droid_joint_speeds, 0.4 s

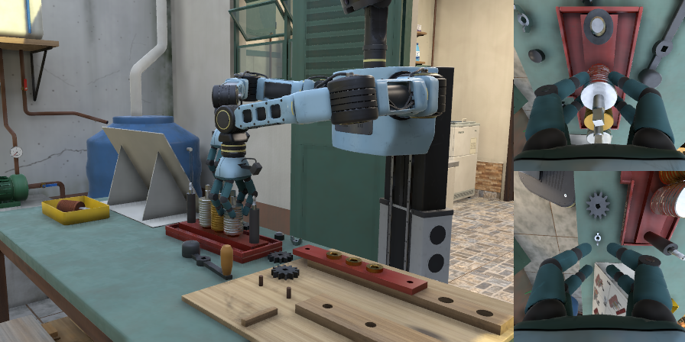R joints 99 41 -101 108 -85 83 -139, 447 -133 147, 0 0 -100, 91 42 0, 20, tips 19 -18 131, 19 18 131, -19 18 131, -19 -18 131. L joints 89 28 -98 90 -91 81 85, 493 83 94, 0 -2 -100, 92 38 -1, 24, tips 20 19 130, 19 -21 130, -19 -24 131, -19 23 131. Torso joints 742. Base. Camera 829 1156 363, -34 -93 -15, -94 35 0

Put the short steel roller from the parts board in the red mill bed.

[-0.29, 0.02, -0.17, -0.06, -0.30, -0.28, 0.02, 0.83, 0.000, 0.000, 0.000, 0.000, 0.000, 0.000, 0.000, 0.000, 0.000, 0.000, 0.000, 0.000, 0.08, 0.02, 0.05, 0.04, 0.06, 0.09, 0.01, 0.43, -0.002, 0.060, 0.003, 0.000, -0.060, 0.001, 0.000, -0.059, 0.001, 0.000, 0.052, 0.001, 0.000, 0.000, 0.000, 0.000]
